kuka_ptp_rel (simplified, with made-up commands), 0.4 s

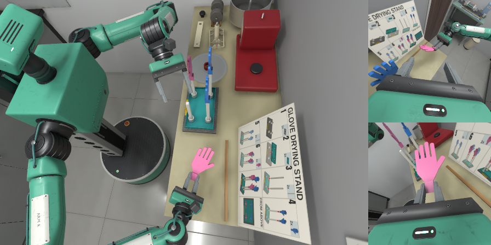R joints 89 72 -99 97 -25 53 -65, 593 -309 977, 19 89 -42, 90 -33 -29, 21. L joints 88 26 -58 110 -97 68 25, 546 -66 1197, 31 -74 -60, -89 -45 9, 81. Torso joints 578. Base. Camera 662 -399 1739, -15 39 -91, 99 7 -13

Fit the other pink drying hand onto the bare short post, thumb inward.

R: PTP_REL {A1 -5.66, A2 -6.74, A3 7.25, A4 -7.21, A5 15.78, A6 15.58, A7 -19.80}
R: GRIP(0.2)
L: PTP_REL {A1 -4.45, A2 -5.35, A3 -0.74, A4 -3.55, A5 -2.61, A6 -8.90, A7 -11.91}
SET_torso({t1 -1.8})
